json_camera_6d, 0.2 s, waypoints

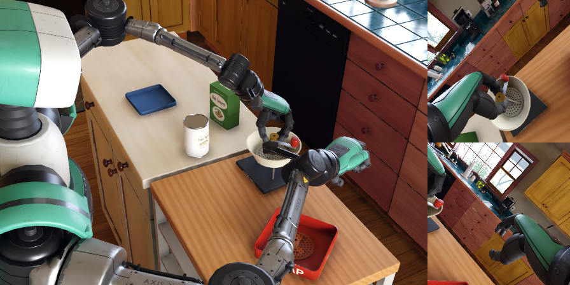R 286 59 1159, 38 50 78, 59 -78 22, 43, tips 15 18 125, 24 75 125, 7 75 125, -10 40 66, -22 40 59. L 148 -15 1349, -1 79 61, -96 17 -23, 23, tips 17 -28 124, 23 -67 125, 6 -67 124, -10 -43 56, -22 -42 51. Base. Camera 922, 0 -79 -61
{"right": {"position": [0.286, 0.059, 1.159], "rotation": [-0.715, -0.375, 0.589, 0.588, -0.779, 0.217], "gripper": 0.043, "thumb": [0.015, 0.018, 0.125], "index": [0.024, 0.075, 0.125], "middle": [0.007, 0.075, 0.125], "ring": [-0.010, 0.040, 0.066], "little": [-0.022, 0.040, 0.059]}, "left": {"position": [0.148, -0.015, 1.349], "rotation": [0.287, 0.591, -0.754, -0.958, 0.168, -0.232], "gripper": 0.023, "thumb": [0.017, -0.028, 0.124], "index": [0.023, -0.067, 0.125], "middle": [0.006, -0.067, 0.124], "ring": [-0.010, -0.043, 0.056], "little": [-0.022, -0.042, 0.051]}, "base": [0.000, 0.000, 0.000]}

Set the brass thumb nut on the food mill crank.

{"right": {"position": [0.286, 0.060, 1.159], "rotation": [-0.715, -0.376, 0.589, 0.588, -0.779, 0.217], "gripper": 0.042, "thumb": [0.015, 0.018, 0.125], "index": [0.024, 0.075, 0.125], "middle": [0.007, 0.075, 0.125], "ring": [-0.010, 0.041, 0.066], "little": [-0.021, 0.039, 0.059]}, "left": {"position": [0.150, -0.017, 1.349], "rotation": [0.703, 0.439, -0.560, -0.711, 0.428, -0.558], "gripper": 0.023, "thumb": [0.017, -0.028, 0.124], "index": [0.023, -0.066, 0.125], "middle": [0.006, -0.067, 0.124], "ring": [-0.010, -0.043, 0.056], "little": [-0.021, -0.041, 0.051]}, "base": [0.000, 0.000, 0.000]}
